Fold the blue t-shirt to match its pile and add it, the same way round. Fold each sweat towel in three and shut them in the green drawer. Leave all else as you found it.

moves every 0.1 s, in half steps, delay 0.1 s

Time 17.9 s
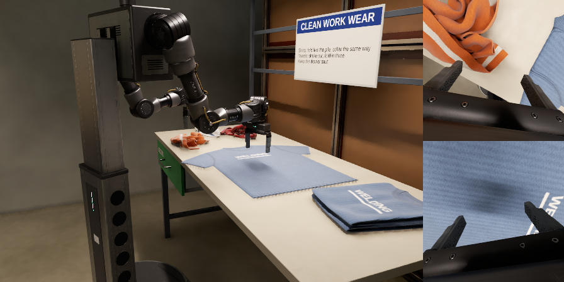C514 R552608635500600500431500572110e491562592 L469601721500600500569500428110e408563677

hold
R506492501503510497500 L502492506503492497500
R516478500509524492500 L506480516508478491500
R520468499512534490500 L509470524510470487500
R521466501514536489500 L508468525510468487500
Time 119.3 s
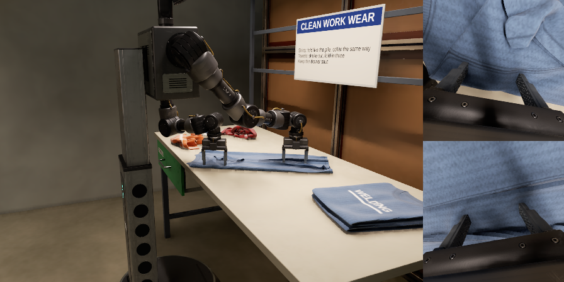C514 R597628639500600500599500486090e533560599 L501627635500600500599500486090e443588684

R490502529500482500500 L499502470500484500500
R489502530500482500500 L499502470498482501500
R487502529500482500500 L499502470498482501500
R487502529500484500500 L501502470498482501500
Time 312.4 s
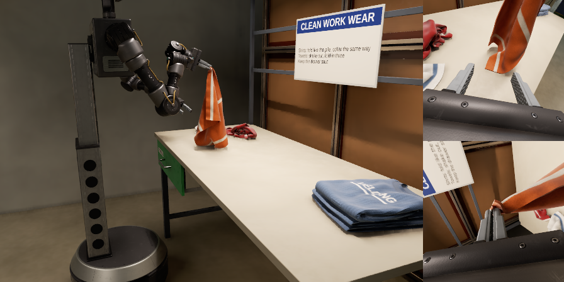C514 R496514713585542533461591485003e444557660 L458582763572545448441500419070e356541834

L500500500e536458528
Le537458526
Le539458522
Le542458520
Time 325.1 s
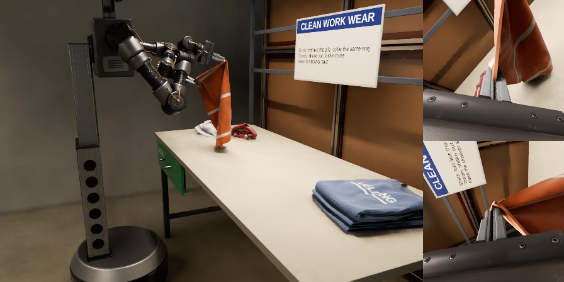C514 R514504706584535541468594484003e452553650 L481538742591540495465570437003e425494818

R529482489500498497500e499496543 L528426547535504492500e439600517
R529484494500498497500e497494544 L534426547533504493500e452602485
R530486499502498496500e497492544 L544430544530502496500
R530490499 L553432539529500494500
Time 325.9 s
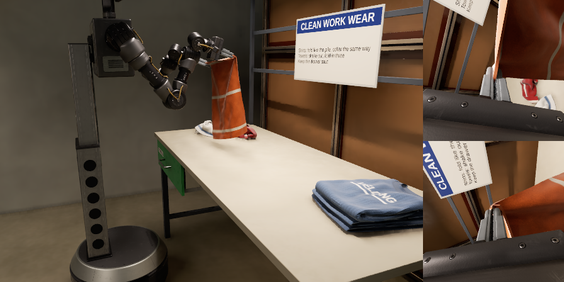C514 R526499705583533545471594484003e450550671 L497511760593536509467591476003e410535807

R528492505500498497500e501476548 L549434537527500498500
R524492501e506480532 L540446527522500498500
Re506494508 L519474507
L504488499
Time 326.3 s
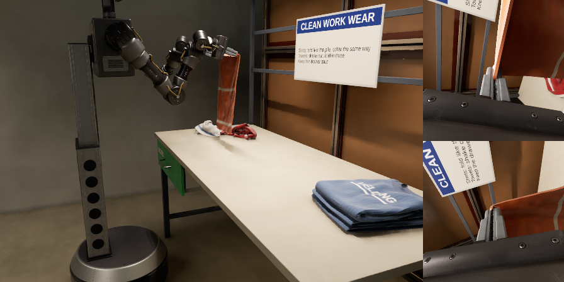C514 R530497706582531548473595485003e449545683 L506499767593533515468594492003e416532801

R501498492499502498500 L497494497
R499498496
hold
hold
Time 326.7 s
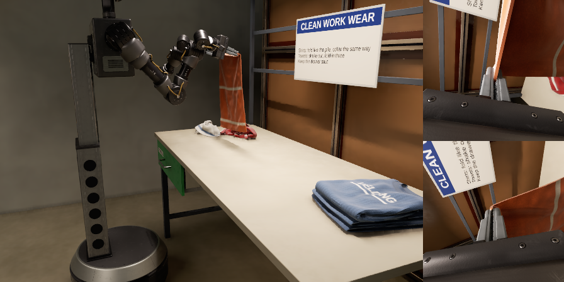C514 R531497706582531548473595485003e449545684 L507497767593533516468595495003e417531802

hold
hold
R502500493
hold
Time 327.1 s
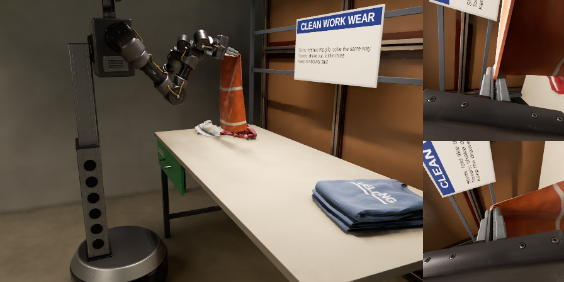C514 R531497706582531548473595485003e449545683 L507498768593533516468595494003e417531802

hold
hold
hold
hold
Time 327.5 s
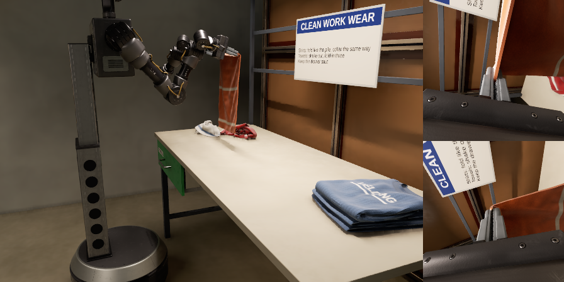C514 R531497706582531548473595485003e449545684 L507497768593533516468595494003e417531802

hold
hold
hold
hold
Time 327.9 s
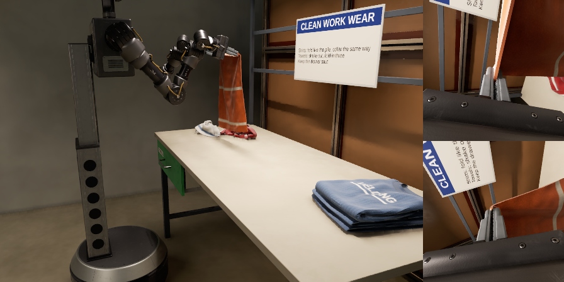C514 R531497706582531548473595485003e449545684 L507497768593533516468595494003e417531802

hold
hold
hold
hold
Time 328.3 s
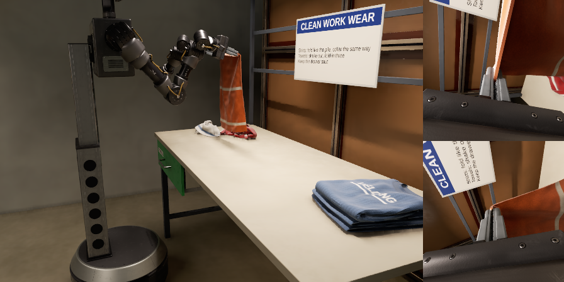C514 R531497706582531548473595485003e449545684 L507498768593533516468595494003e417531802

hold
hold
hold
hold
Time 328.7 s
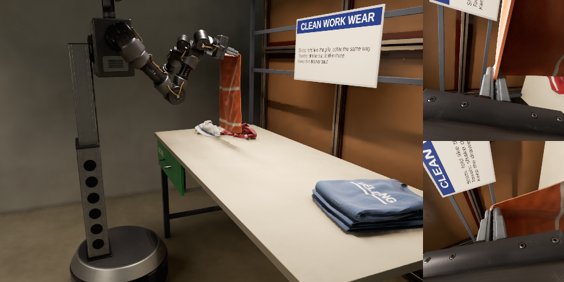C514 R531497706582531548473595485003e449545684 L507498768593533516468595494003e417531802

hold
hold
hold
hold
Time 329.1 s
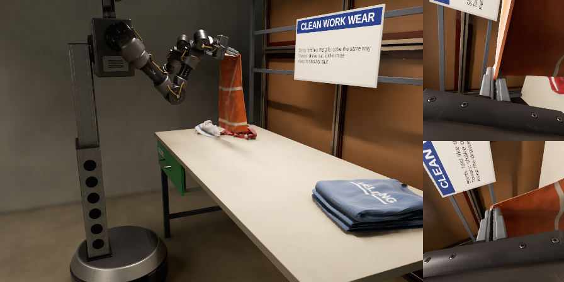C514 R531497706582531548473595485003e449545684 L507498768593533516468595494003e417531802

hold
hold
hold
hold
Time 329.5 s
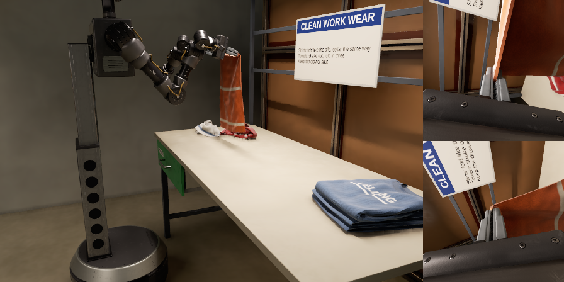C514 R531497706582531548473595485003e449545684 L507498768593533516468595494003e417531802

hold
hold
hold
hold
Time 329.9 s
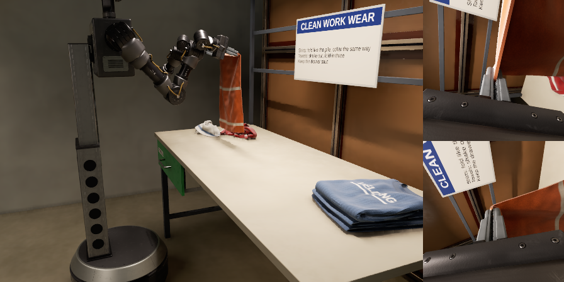C514 R531497706582531548473595485003e449545684 L507497768593533516468595494003e417531802

hold
hold
hold
hold
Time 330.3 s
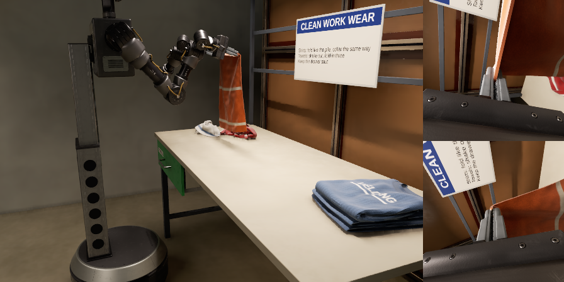C514 R531497706582531548473595485003e449545684 L507498768593533516468595494003e417531802

hold
hold
hold
hold
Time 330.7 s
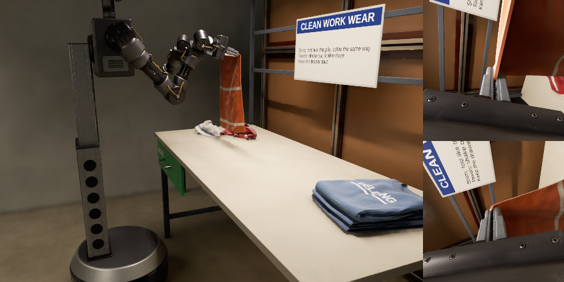C514 R531497706582531548473595485003e449545684 L507497768593533516468595494003e417531802

hold
hold
hold
hold
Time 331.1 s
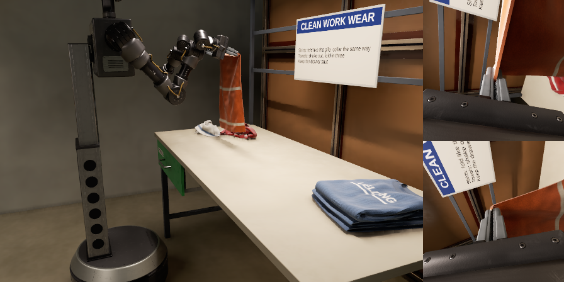C514 R531497706582531548473595485003e449545684 L507497768593533516468595494003e417531802

hold
hold
hold
hold
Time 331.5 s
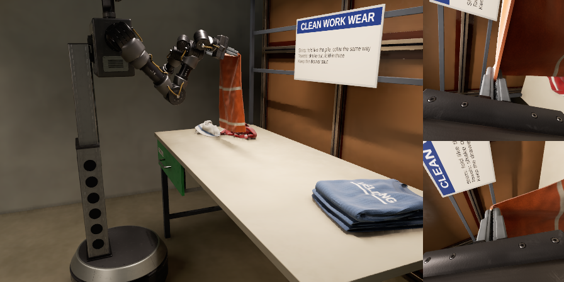C514 R531497706582531548473595485003e449545684 L507497768593533516468595494003e417531802

hold
hold
hold
hold
